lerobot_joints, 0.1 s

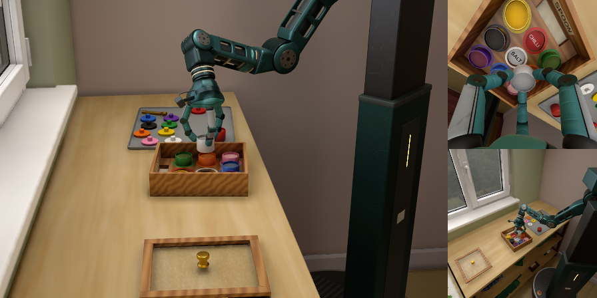R joints -69 30 80 39 -99 111, 183 466 111, 1 0 -100, 86 -51 1, 41, tips 0 -27 152, 25 15 152, -26 15 152. Torso joints 786. Base. Camera -879 1620 710, 61 -70 -37, -76 -65 0
{"j1.pos": -69.4, "j2.pos": 30.3, "j3.pos": 80.1, "j4.pos": 39.5, "j5.pos": -99.4, "j6.pos": 110.8, "grip.pos": 27, "thumb_x.pos": 0.0, "thumb_y.pos": -26.8, "thumb_z.pos": 152.0, "index_x.pos": 25.3, "index_y.pos": 14.6, "index_z.pos": 151.7, "middle_x.pos": -25.7, "middle_y.pos": 14.8, "middle_z.pos": 151.8, "t1.pos": 786.4, "forward.pos": 0.0, "left.pos": 0.0, "turn_left.pos": 0.0}

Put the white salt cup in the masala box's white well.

{"j1.pos": -71.2, "j2.pos": 31.9, "j3.pos": 72.1, "j4.pos": 39.9, "j5.pos": -96.2, "j6.pos": 104.3, "grip.pos": 17, "thumb_x.pos": 0.0, "thumb_y.pos": -16.2, "thumb_z.pos": 148.0, "index_x.pos": 11.8, "index_y.pos": 6.7, "index_z.pos": 146.0, "middle_x.pos": -12.6, "middle_y.pos": 7.4, "middle_z.pos": 146.5, "t1.pos": 786.5, "forward.pos": -0.3, "left.pos": 0.0, "turn_left.pos": 0.0}
